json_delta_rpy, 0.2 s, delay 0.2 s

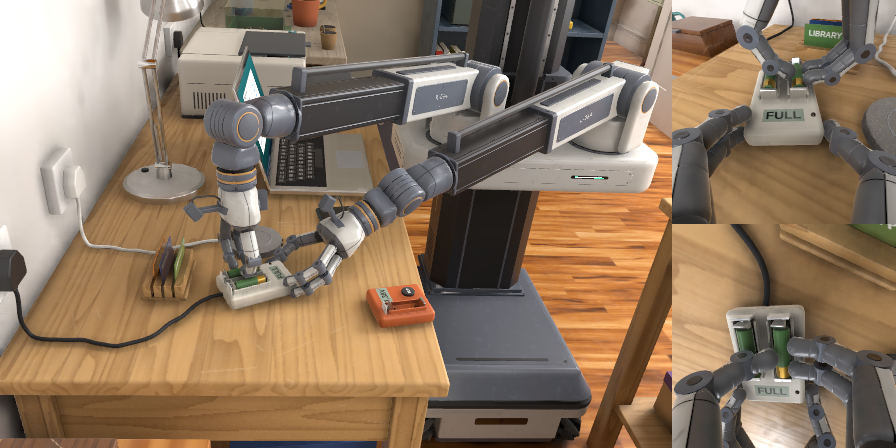R 561 -630 771, 11 4 -99, -90 -43 -12, 7, tips 0 -13 131, 12 11 131, -12 11 130. L 548 -561 760, 42 -81 -42, -90 -42 -9, 69, tips 0 45 146, 12 -38 146, -12 -43 147. Camera 1393 -545 1343, -86 6 -50, 4 100 5

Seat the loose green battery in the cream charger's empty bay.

{"right": {"position": {"x": 0.0, "y": 0.1, "z": 0.0}, "grip": 0.08, "thumb": {"thumb_x": 0.0, "thumb_y": -8.3, "thumb_z": 3.4}, "index": {"index_x": 0.0, "index_y": 7.6, "index_z": 2.5}, "middle": {"middle_x": 0.0, "middle_y": 6.6, "middle_z": 2.5}}, "left": {"position": {"x": 0.0, "y": 0.1, "z": 0.0}, "grip": 0.51}}
